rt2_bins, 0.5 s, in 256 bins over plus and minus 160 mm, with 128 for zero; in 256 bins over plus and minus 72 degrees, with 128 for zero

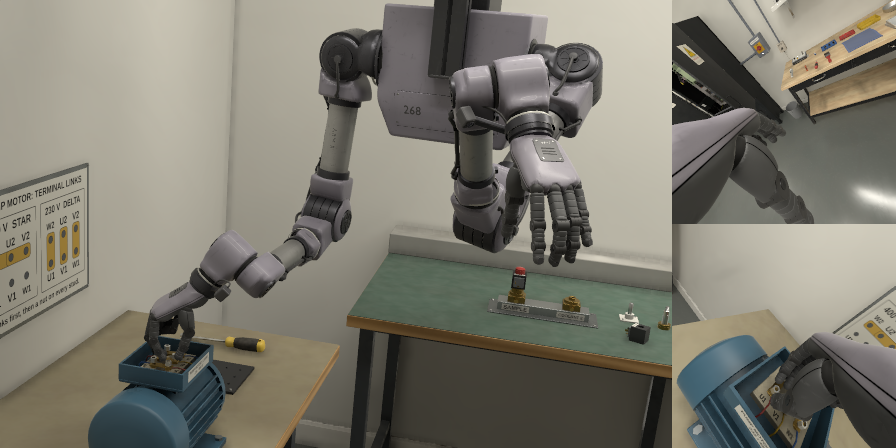R 408 -388 225, -1 0 -100, 49 -87 0, 13, tips 16 32 125, 22 61 125, 5 61 125, -11 40 66, -27 38 59. L 564 263 599, 0 0 -100, -80 -61 0, 96, tips 15 12 123, 26 -105 124, 5 -106 125, -16 -106 122, -40 -102 103. Base. Camera 1638 436 883, -89 -37 -26, -40 91 7

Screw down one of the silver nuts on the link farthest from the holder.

0 127 127 128 128 128 225 219 128 128 128 128 128 128 128 128 128 128 128 128 128 128 128 128 128 128 128 128 128 0 128 128 128 128 128 128 128 128 128 128 128 128 128 128 128 128 128 128
